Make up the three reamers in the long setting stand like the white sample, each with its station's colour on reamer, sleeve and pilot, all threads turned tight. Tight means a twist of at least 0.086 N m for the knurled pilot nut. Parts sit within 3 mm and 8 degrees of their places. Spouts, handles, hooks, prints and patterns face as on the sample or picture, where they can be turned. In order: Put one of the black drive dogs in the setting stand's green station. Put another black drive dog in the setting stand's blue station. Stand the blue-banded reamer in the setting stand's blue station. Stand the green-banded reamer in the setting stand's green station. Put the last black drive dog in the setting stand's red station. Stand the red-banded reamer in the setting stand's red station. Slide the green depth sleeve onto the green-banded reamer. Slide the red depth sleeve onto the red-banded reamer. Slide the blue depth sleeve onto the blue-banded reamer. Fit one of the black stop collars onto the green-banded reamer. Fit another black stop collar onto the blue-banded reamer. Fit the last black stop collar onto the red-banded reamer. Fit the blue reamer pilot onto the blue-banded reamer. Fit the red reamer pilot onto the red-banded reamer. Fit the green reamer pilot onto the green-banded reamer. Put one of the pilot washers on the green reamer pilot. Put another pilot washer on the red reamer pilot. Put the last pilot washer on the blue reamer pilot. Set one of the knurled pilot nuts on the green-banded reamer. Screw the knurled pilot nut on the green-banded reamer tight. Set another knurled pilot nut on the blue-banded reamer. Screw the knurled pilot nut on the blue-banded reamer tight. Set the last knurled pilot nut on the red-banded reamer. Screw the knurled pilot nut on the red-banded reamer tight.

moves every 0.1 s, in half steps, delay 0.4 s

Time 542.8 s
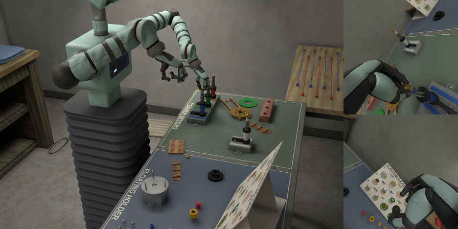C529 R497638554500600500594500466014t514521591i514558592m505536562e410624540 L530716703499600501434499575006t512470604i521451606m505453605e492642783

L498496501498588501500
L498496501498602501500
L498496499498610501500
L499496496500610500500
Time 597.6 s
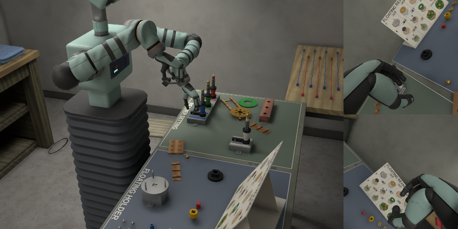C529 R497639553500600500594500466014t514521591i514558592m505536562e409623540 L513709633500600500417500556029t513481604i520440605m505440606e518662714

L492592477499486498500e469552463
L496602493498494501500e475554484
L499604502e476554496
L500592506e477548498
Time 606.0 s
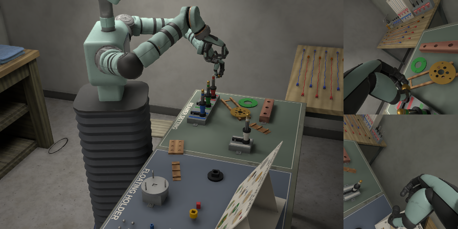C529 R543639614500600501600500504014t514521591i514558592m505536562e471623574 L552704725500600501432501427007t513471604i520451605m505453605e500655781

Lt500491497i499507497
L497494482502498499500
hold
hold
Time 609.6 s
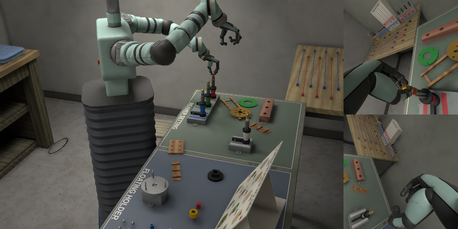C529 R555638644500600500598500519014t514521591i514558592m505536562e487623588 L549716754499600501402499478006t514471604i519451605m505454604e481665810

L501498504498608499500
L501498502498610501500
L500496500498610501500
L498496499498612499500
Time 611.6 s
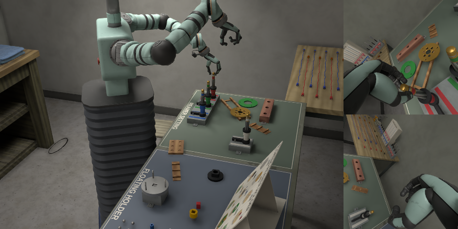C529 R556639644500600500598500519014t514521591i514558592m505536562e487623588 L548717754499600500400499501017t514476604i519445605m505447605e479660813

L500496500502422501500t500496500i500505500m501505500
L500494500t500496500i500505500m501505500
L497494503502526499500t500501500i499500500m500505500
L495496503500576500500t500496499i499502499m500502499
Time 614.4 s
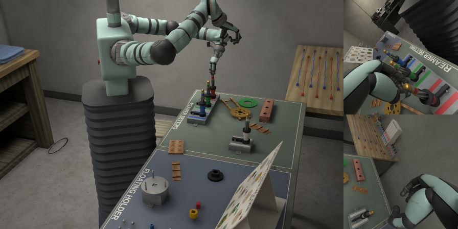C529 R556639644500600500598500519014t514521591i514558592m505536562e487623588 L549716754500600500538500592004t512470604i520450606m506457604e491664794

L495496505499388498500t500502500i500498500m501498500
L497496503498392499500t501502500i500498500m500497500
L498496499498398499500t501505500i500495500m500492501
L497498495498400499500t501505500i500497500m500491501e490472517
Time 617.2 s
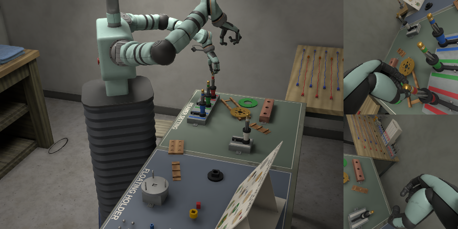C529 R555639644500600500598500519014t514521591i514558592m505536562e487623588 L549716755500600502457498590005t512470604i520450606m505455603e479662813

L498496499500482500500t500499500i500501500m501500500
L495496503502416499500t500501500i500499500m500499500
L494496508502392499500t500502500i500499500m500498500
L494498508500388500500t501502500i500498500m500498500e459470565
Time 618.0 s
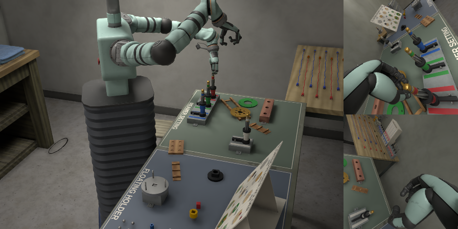C529 R555638644500600500598500519014t514521591i514558592m505536562e487623588 L549716755499600502467498594009t511472605i520448606m505453604e481664810

L498496499499394498500
L498494501499390498500
L499494502501388498500i500501499m500499500
L499496502501388498500t501496500i500505499m501502500
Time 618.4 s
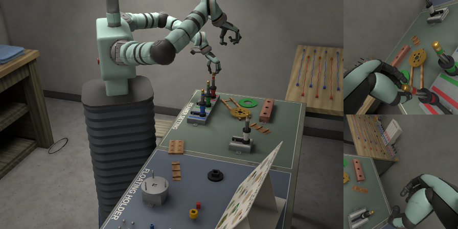C529 R556639644500600500598500519014t514521591i514558592m505536562e487623588 L549716754499600501407498536018t512476605i520444606m505447605e477658816

L498498501502388499500t501494500i500506500m501504501
L498496499502396501500i500504500
L498496499502436499500t500495500i500505500m500505500
L498496501502486499500t500501500i500501500m500506500
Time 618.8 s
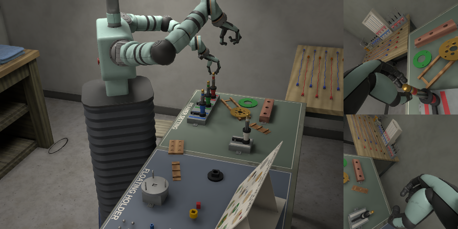C529 R555638644500600500598500519014t514521591i514558592m505536562e487623588 L549716755500600499411500454018t512476605i520446605m505446605e485661806

L495498503501542502500t500501500m500506500
L493500506501586502500t501495498i499503499m500501499e464510561
L495498505500608500500t501488496i499505498m499501498
L497496503500612500500t501483495i499507498m499502498
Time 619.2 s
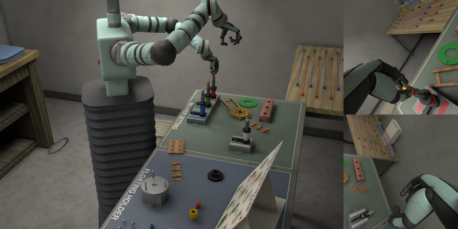C529 R556639643500600500598500519014t514521591i514558592m505536562e487623588 L549716754501600500442500418009t512472605i520450606m506450606e491660796

L498496501500612500500i499508497m499504498
L498498499498612501500t501487496
L498498501498610501500i498509497
L498496501498608501500
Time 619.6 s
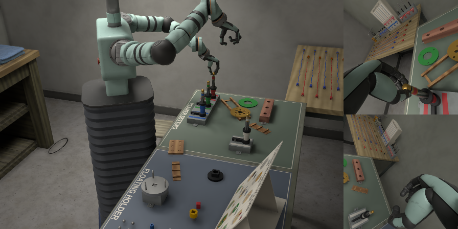C529 R555638644500600500598500519014t514521591i514558592m505536562e487623588 L549716755499600501402500478006t513470604i520450606m505453605e482662810

L501496502498606501500
L503496503498604499500
L500496500496608499500
L498496499498610501500
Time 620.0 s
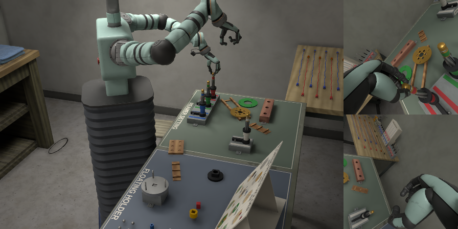C529 R555639644500600500598500519014t514521591i514558592m505536562e487623588 L548716754499600502413498549005t512469604i521450606m505453605e477660816

L498496499498610501500
L498494499498608501500
L497494497500574500500
L497494497502530499500
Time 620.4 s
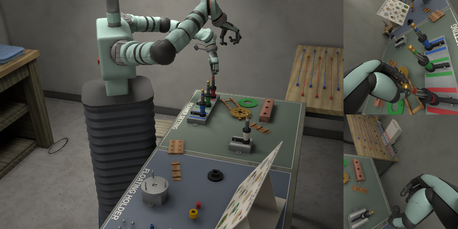C529 R555639644500600500598500519014t514521591i514558592m505536562e487623588 L549716755500600501485499599005t512469604i521449606m505453605e482664808

hold
Li498510496
L495496505
hold
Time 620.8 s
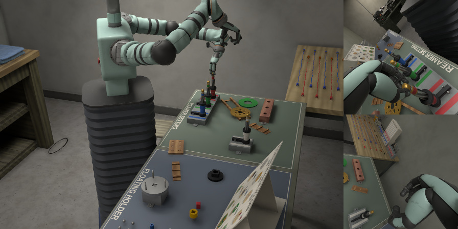C529 R556639643500600500598500519014t514521591i514558592m505536562e486623588 L549716754500600500538500593005t512469604i521449606m505453605e491664794

hold
hold
L496496501500454500500t501493498i498506498m500502499
L496496501500408500500t500499500i500501500m500501500e448500592
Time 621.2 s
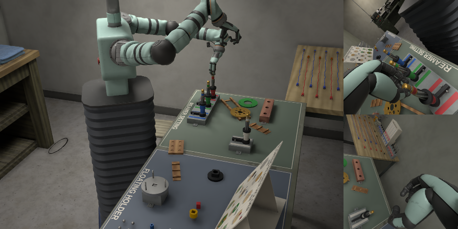C529 R555638644500600500598500519014t514521591i514558592m505536562e486623588 L549716755500600500538500593005t512469604i521450605m505453605e491664794

L495496503499390498500t501501500i500499500m500499500
L493496506499388498500t501501500i500498500m500498500
L495496503499392498500t501502500i500498500m500498500
L498498499499398498500t501502500i500497500m500497500
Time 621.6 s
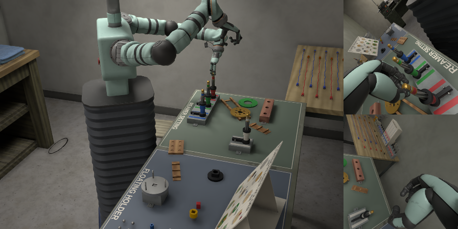C529 R556639643500600500598500519014t514521591i514558592m505536562e486623588 L549716754500600501505499600006t511470604i521450605m505453605e486664804

L497498497498400499500t501505500i500495500m500494500e491478515
L497496495498400499500i499497500e496514501
L498496499498396499500i499499500
L499496502499392498500m501498500
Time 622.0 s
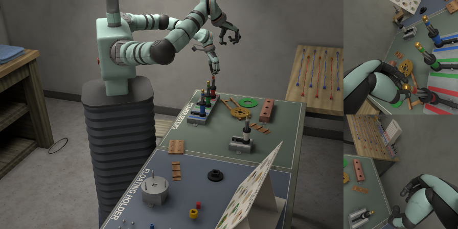C529 R555638644500600500598500519014t514521591i514558592m505536562e486623588 L549716755500600502438498579010t512472605i521448606m505451605e478659815

L499496502501388498500
L501496502502388499500t500499500i499501500m501500500
L500496500502388499500t500495500i500506500m500505500
L498498499502388499500i500506500
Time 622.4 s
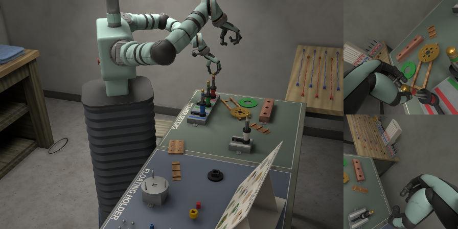C529 R555639644500600500598500519014t514521591i514558592m505536562e487623588 L549716754499600500400499504019t512476605i521445606m505445605e479660814

L498498501502418499500t500495500i500506500m500505500
L496496501502464501500t500495500i500506500m500505500
L495496503502520501500t501500500i500502500m500505500
L495498503500572500500t501497499i499503499m500501499e471508553
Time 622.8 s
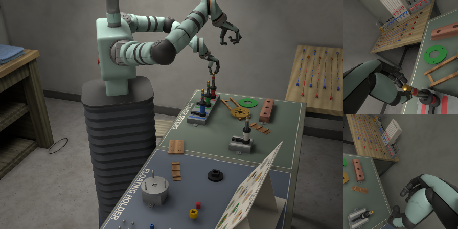C529 R555639644500600500598500519014t514521591i514558592m505536562e487623588 L549716754500600499431500428012t512473605i520449606m505448605e490661799

L495498505500602500500t501491497i499504498m500502498
L495498503500612500500t500485495i498506498m500503498
L497498503500612500500t500485495i498507497m499505498
L498498501500612500500i498508497
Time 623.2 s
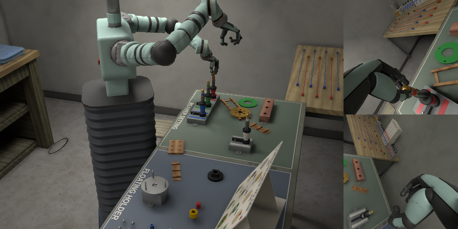C529 R556639643500600500598500519014t514521591i514558592m505536562e487623588 L549716754500600500425500434009t513473605i521452606m506452606e489661801

L500498500498610501500m499506497
L501498502498608501500
L501496504498606501500
L501496504498606501500
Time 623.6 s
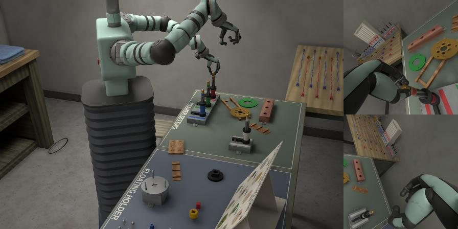C529 R555638644500600500598500519014t514521591i514558592m505536562e487623588 L548716754499600501401499512006t513470604i520452606m505451605e479661814

L501496502498608499500
L498496501496608499500
L498496499498610501500
L497496497498612501500t499487495
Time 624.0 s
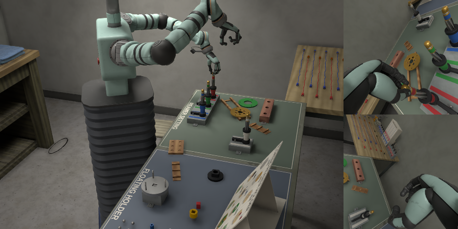C529 R555639644500600500598500519014t514521591i514558592m505536562e487623588 L549717755499600502440498580006t513470604i520452605m504451605e478660815

L497494497498570501500t499493498i499504499m500503499
L498494499500482500500t500499500i500501500m500501500
L496496501502414501500t500501500i500499500m500499500
L493496506502390499500t501502500i500498500m500498500e449486582
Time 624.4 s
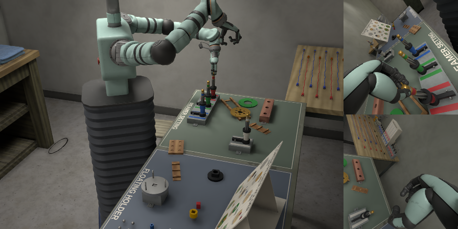C529 R555639644500600500598500519014t514521591i514558592m505536562e487623588 L549717755500600500518500598006t513470604i520452605m504451605e488665800

L494496508499390498500t501502500i500497500m500498500
L497498503499394498500t501502500i500497500m500497500
L499498496498398501500t500503500i500495500m500495500
L498498494498400501500t500503500e492490510
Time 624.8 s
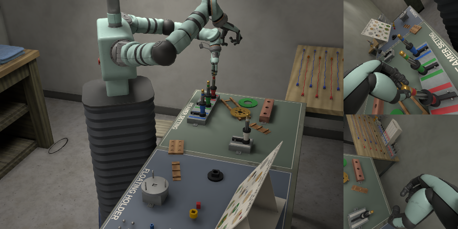C529 R555639644500600500598500519014t514521591i514558592m505536562e486623588 L549716754500600502476498597010t512472605i520451606m504449605e481663810

L499496496499400498500m501498500
L500496500499394496500m501500500e513524480
L499494502499388498500t500501500
L497494503499388498500
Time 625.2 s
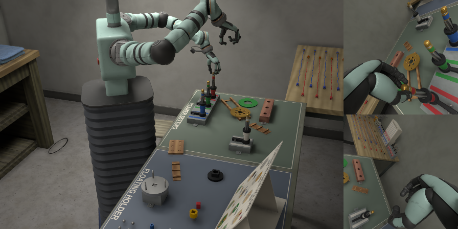C529 R555639644500600500598500519014t514521591i514558592m505536562e487623588 L548717755499600501415498553017t513475605i520446606m504445605e477657817

L498496501501388498500t500496500i500505500m500502500
L500498500502388499500t500495500i500507500m500505500
L500496500502396501500t500495500e547488419
L498496501504436501500t500495500i500507499m500505500
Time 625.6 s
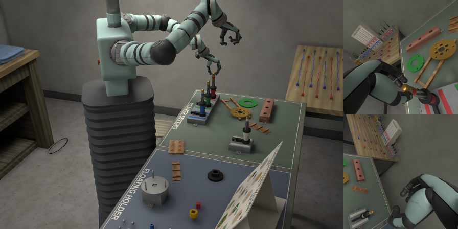C529 R555638644500600500598500519014t514521591i514558592m505536562e487623588 L549716755500600499403499474019t513476605i520445606m505445605e482661810

L496496501502486501500t500499500i500503499m500505500
L495500503501542502500t500497499i499503499m500501500
L493500504500586500500t501492497i499504498m500502498
L495498503500606500500t501486495i498506498m500503497
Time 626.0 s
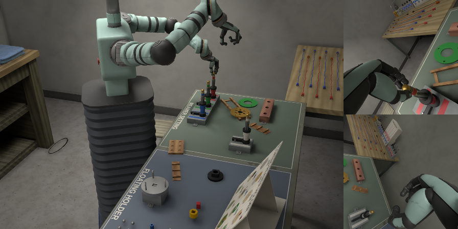C529 R556639643500600500598500519014t514521591i514558592m505536562e487623588 L549716754501600500442500419010t513472605i520451606m505449605e491660795

L497498503500612500500t501485495i498507498m500505498e452498570
L499498502500614500500m500505498
L498498501498614501500t500488496
L498498501498610501500i499508497m499506497
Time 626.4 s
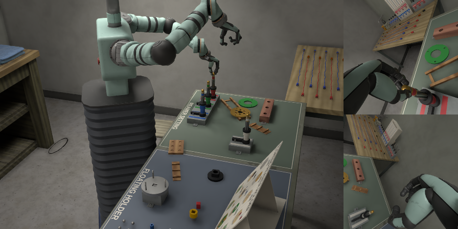C529 R555638644500600500598500519014t514521591i514558592m505536562e487623588 L549716754500600500409500458007t513471604i520452605m505450605e485662806

L499498502498608501500
L501496504498606501500
L501496504498604499500
L501496502498608499500
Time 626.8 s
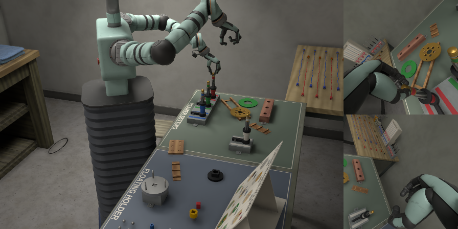C529 R555639644500600500598500519014t514521591i514558592m505536562e487623588 L548717754499600501408499540006t514470604i520452606m505450605e477659816

L498496501498610501500
L497496497498612501500
L497496497498608501500
L498494499500574500500
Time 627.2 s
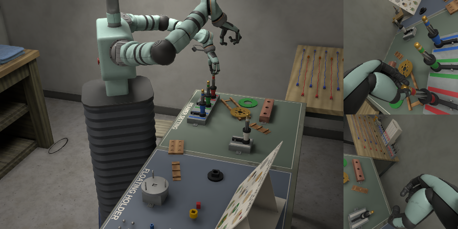C529 R555639644500600500598500519014t514521591i514558592m505536562e487623588 L549717755500600501465499594005t514470604i521453605m504451604e480663812

L498494499
L496494501502506499500t498488496i498506498
hold
Lt498492497i498504498m501504498
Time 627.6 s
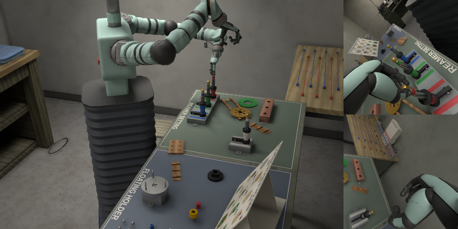C529 R556639644500600500598500519014t514521591i514558592m505536562e487623588 L549717754500600499536500593005t514470604i521453605m504451604e490664795

hold
hold
Lm500504499
hold
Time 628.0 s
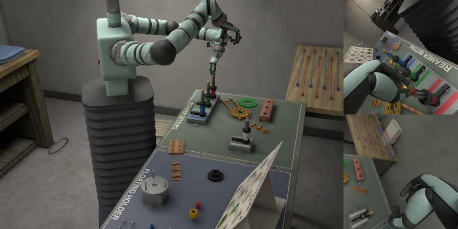C529 R555639644500600500598500519014t514521591i514558592m505536562e487623588 L549716754500600500538500592005t513470604i520453606m504450605e491664794

L496494499
hold
L496496501
hold
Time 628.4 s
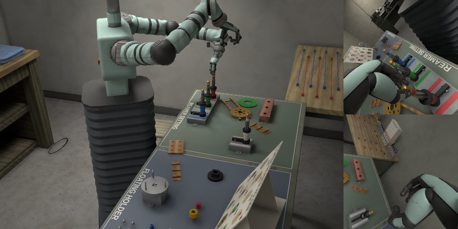C529 R556639644500600500598500519014t514521591i514558592m505536562e487623588 L549716754500600500538500592006t512470604i520453605m505450605e491664794

L496496501500482500500t500495499i500503500m500503499
L496496501500440500500t500499500i500501500m500501500
L497496503500404500500t500501500i500499500m500499500e449498588
L495496505500390500500t500501500i500498500m500498500
L495498505499390498500t500502500i500497500m500498500
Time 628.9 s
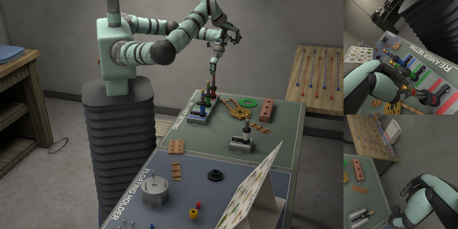C529 R556639644500600500598500519014t514521591i514558592m505536562e487623588 L549716754500600500537499593006t512470604i520453605m505450605e490664796

L497498503499394498500i500496500m500497500
L498496499498398499500t500503500i500496500m500497500
L497498497498402499500e489492513
L497498497498400499500t501502500i500497500m500499500
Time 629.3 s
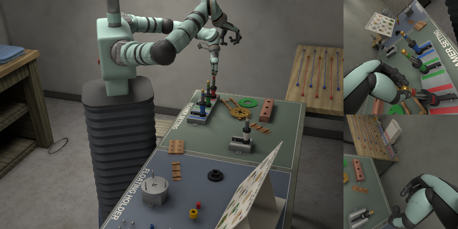C529 R555638644500600500598500519014t514521591i514558592m505536562e486623588 L549716755499600502467498595010t512472604i520452605m505447606e480661813

L500496500499394498500
L501494502501390498500t501501500i500498500
L499496502501388498500
L499496502501388498500t500497500i500503500m500503500
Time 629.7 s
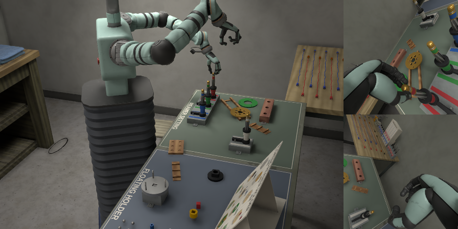C529 R555639644500600500598500519014t514521591i514558592m505536562e487623588 L548717754499600501411498546016t512475604i520448605m505445606e477658816

L498496501502388499500t500495500i500505500m500506500
L498496501502394501500t500495500i500506500
L498496501502430501500t500495500i500506500m500506500
L498498501502478501500t501500500i500506500m500506500
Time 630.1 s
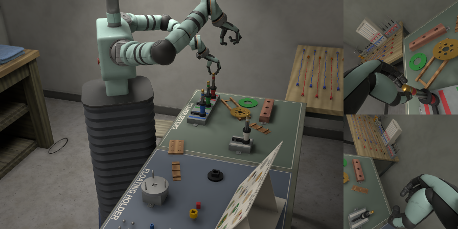C529 R555639644500600500598500519014t514521591i514558592m505536562e487623588 L549716754500600499406500466018t513476604i520446605m505445606e485660806

L497498503502538499500t501498499i499502499m500502499
L495498503500586500500t501492497i499503498m500503497
L493498506500606500500t501485495i498504497m500503497
L495498505500612500500t501484495i499507498m500504498e452500570
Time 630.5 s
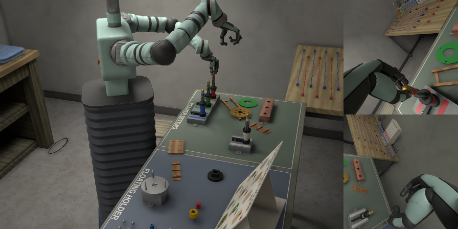C529 R556639643500600500598500519014t514521591i514558592m505536562e487623588 L549716754500600500443500418009t512472605i521451606m505450606e492659795

L499498502500612500500t500486495i498508497
L498498499500612500500t500487496m500505498
L498498501498610501500t500488496
L499498502498608501500
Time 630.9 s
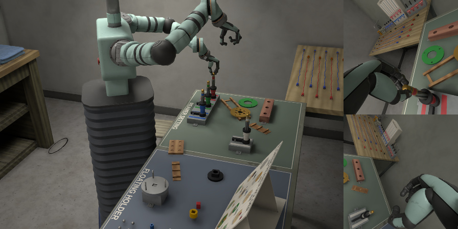C529 R555639644500600500598500519014t514521591i514558592m505536562e487623588 L549716754500600500410500457007t513471604i520451605m505452605e485662806

L501496504500606500500
L501496504498606501500
L500496500496608501500
L499496498498610499500
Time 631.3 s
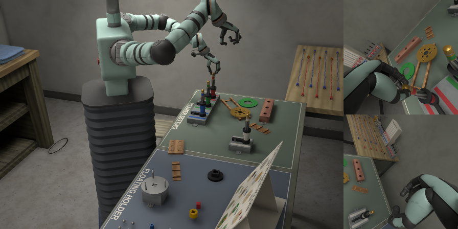C529 R555639644500600500598500519014t514521591i514558592m505536562e487623588 L548717754499600501412499547007t513471604i520451605m506452605e477659817

L498496499498612499500
L498496499500610500500t500488496i499507498
L498496499500544500500t500495498i500503499m500502499
L498496499502454499500t500501500i500499500m500499500
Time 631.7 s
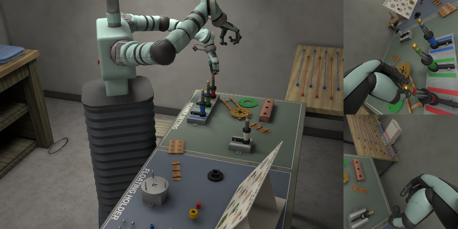C529 R555639644500600500598500519014t514521591i514558592m505536562e487623588 L549717755499600501463499593007t513471604i520451605m506452605e480662812

L495496505502404499500
L494496508500390500500t501502500i499498500m500498500e450482577
L495496505500390500500t501502500i500498500m500498500
L496498501499396498500t501504500i500496500m500496500
